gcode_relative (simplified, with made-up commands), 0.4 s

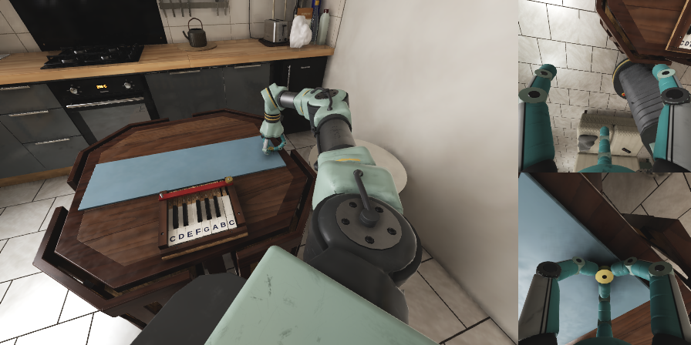R 425 -690 759, 0 0 -100, -92 40 0, 21, tips 0 -19 133, 16 9 133, -16 9 133. L 524 136 1081, 0 0 -100, 0 -100 0, 142, tips 0 82 147, 71 -41 147, -71 -41 147. Base. Head -56 43. Camera 72 -71 1293, 41 -61 -68, -83 -56 0

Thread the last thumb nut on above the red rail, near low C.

T1 G91 G1 X0.0 Y0.0 Z0.0 A0.0 B0.0 C0.0 S4.0
T1 M100 (thumb) 0.0 6.0 -3.9
T1 M100 (index) -6.1 -4.2 -5.4
T1 M100 (middle) 7.1 -3.4 -5.0
